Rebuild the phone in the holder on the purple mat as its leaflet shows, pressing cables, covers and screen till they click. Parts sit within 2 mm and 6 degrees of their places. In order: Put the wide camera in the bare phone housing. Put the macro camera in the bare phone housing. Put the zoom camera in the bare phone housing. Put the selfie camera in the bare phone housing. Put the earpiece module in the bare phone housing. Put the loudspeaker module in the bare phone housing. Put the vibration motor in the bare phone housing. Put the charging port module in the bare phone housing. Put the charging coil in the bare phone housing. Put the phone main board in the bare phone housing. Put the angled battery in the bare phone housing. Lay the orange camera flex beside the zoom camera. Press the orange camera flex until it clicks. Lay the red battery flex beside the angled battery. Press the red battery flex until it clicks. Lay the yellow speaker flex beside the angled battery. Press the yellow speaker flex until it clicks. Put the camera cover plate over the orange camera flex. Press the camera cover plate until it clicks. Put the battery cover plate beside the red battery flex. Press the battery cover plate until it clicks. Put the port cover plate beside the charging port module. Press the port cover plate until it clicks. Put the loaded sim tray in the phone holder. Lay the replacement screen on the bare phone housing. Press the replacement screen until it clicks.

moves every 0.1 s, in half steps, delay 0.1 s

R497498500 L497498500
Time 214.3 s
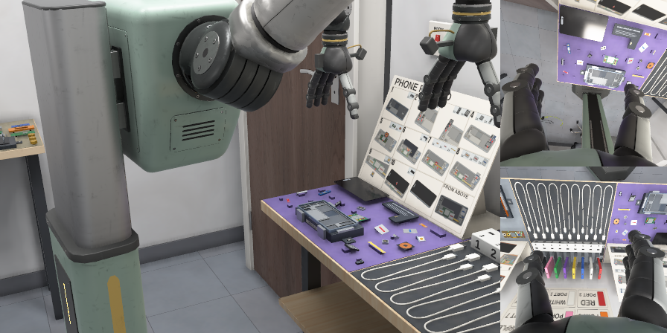C520 R591569510500600499451500587126t500425645i523574647m500574647r477574647e554484445 L550593620500600500549500413126t500576645i523426647m500426647r477426647e483499642

L493498502
L487498505
L475498509
L461498513
L445498520
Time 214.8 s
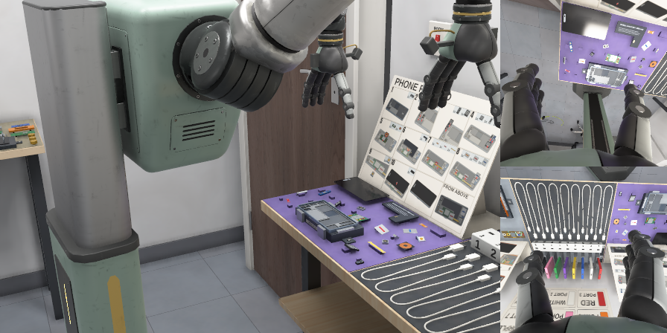C520 R591569510499600499451500587126t500425645i523574647m500574647r477574647e554484446 L547593621500600501549501413126t500576645i523426647m500426647r477426647e481499644

L434500526
L425500531
L418498532
L410498534
L408498537e413512528
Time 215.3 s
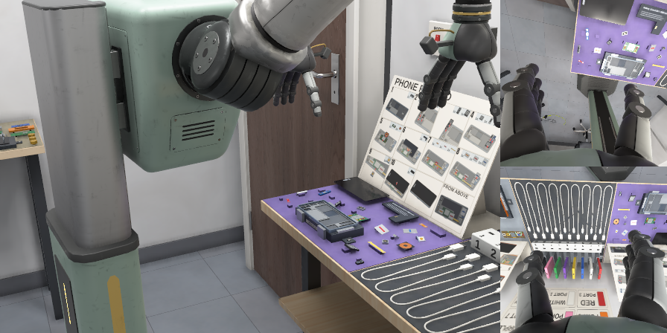C520 R591569510499600500451500587126t500425645i523574647m500574647r477574647e554484446 L527593629500600500548500412126t500576645i523426647m500426647r477426647e463500653

L409498535e412514524
L410498534
L416500531
L423500529
L434498526
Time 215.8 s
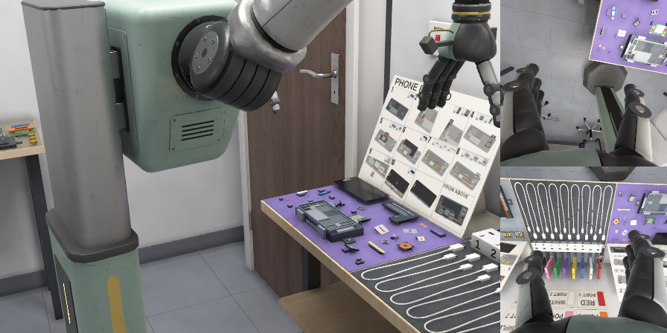C520 R591569510500600500451500587126t500425645i523574647m500574647r477574647e554484446 L504593638500600500548500412126t500576645i523426647m500426647r477426647e438506660

L447498521e448520503
L462498514e463506498
L475498506e479500496
L484498502e491498497
hold
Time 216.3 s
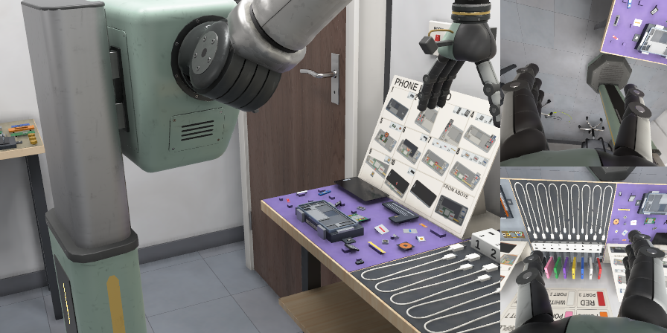C520 R591569510500600499451500587126t500425645i523574647m500574647r477574647e554484446 L492594642500600500548500412126t500576645i523426647m500426647r477426647e423512661

hold
hold
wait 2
L497496497
hold
hold
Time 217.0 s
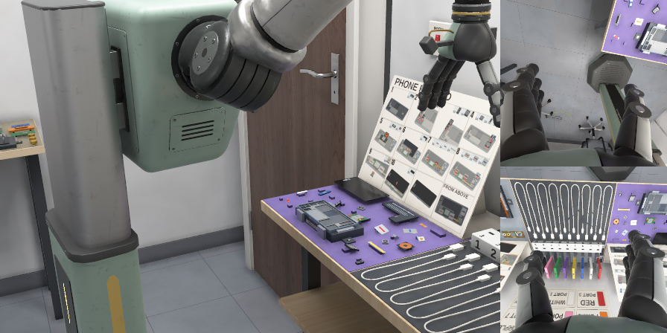C520 R591569510500600499451500587126t500425645i523574647m500574647r477574647e554484446 L492593643500600500548500412126t500576645i523426647m500426647r477426647e423511661

hold
B500504499
B500513497
B501525495
B501537492
